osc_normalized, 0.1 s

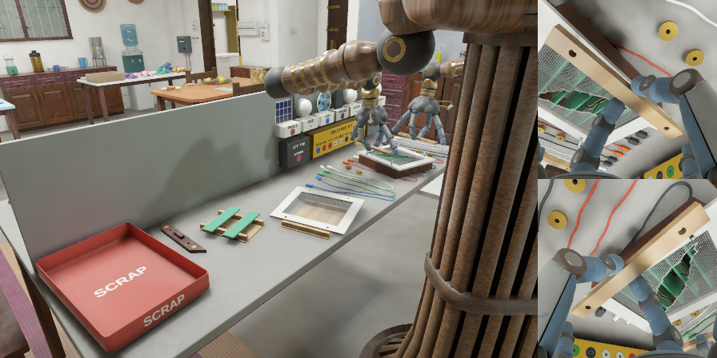R 763 -115 914, -8 13 -99, -52 84 15, 17, tips 0 -19 179, 127 0 171, 0 17 179, -127 0 172. L 647 120 914, 7 -15 -99, -46 87 -16, 18, tips 0 19 178, 126 0 172, 0 -18 177, -127 0 172. Base. Camera -799 576 1397, 92 -1 -39, -2 -100 -3

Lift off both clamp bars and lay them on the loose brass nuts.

[0.108, -0.127, -0.008, -0.022, -0.002, 0.090, 0.98, 0.000, 0.000, 0.000, 0.000, 0.000, 0.000, 0.000, 0.000, 0.000, 0.000, 0.000, 0.000, -0.005, 0.137, -0.030, 0.006, 0.012, 0.046, 0.97, 0.000, 0.000, 0.000, 0.000, 0.000, 0.000, 0.000, 0.000, 0.000, 0.000, 0.000, 0.000, 0.000, 0.000, 0.000]
